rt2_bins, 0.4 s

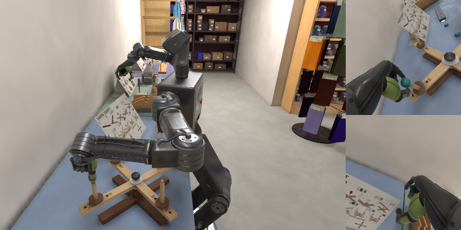R 461 -263 376, 1 1 -100, 100 0 1, 39, tips 15 10 115, 15 84 115, 6 43 74, -10 41 66, -21 39 60. L 235 470 231, 1 -1 -100, -71 71 -1, 18, tips 14 -24 124, 15 -69 126, 6 -45 69, -10 -41 61, -22 -40 56. Base. Camera -213 1007 772, 24 -88 -42, -96 -27 1

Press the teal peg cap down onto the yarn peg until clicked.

0 128 128 128 128 128 128 151 128 128 128 128 128 128 128 128 128 128 128 128 128 128 128 127 128 143 128 128 128 207 128 128 128 128 128 128 128 129 130 128 129 129 128 128 129 128 128 128
